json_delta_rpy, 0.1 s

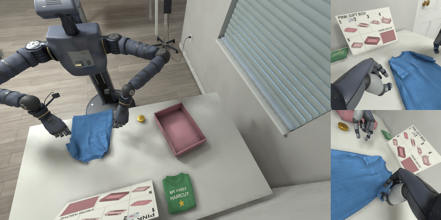R 549 -112 880, 4 0 -100, 77 63 3, 5, tips 15 33 124, 16 62 125, 6 43 74, -10 40 66, -21 39 60. L 553 138 871, -2 -48 -88, -99 11 -4, 9, tips 15 -30 125, 16 -63 125, 6 -44 74, -10 -40 66, -21 -39 60. Base. Camera 1004 294 1677, -50 17 -85, 24 97 5

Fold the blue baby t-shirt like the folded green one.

{"right": {"position": {"x": -7.7, "y": 11.5, "z": -0.5}, "rotation": {"roll": -1.0, "pitch": -0.6, "yaw": -1.4}, "grip": 0.09}, "left": {"position": {"x": 2.3, "y": -4.9, "z": -2.2}, "rotation": {"roll": -1.1, "pitch": -0.1, "yaw": 0.4}}}
